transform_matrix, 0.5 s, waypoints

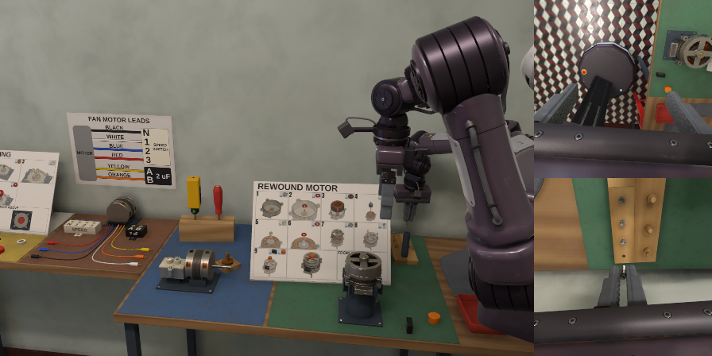R 499 -646 897, 9 -14 -99, 85 53 0, 8. L 342 21 1227, 0 0 -100, 41 -91 0, 110. Base. Camera 20 895 1606, 54 -77 -35, -82 -57 0
right matrix: -0.520 0.850 0.090 0.499 0.838 0.527 -0.138 -0.646 -0.165 0.003 -0.986 0.897; gripper: 0.008
left matrix: 0.913 0.408 -0.002 0.342 0.408 -0.913 0.003 0.021 0.000 -0.004 -1.000 1.227; gripper: 0.110
base: 0.000 0.000 0.000

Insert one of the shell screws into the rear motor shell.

right matrix: -0.898 0.441 0.008 0.433 0.441 0.898 -0.010 -0.528 -0.011 -0.006 -1.000 0.945; gripper: 0.006
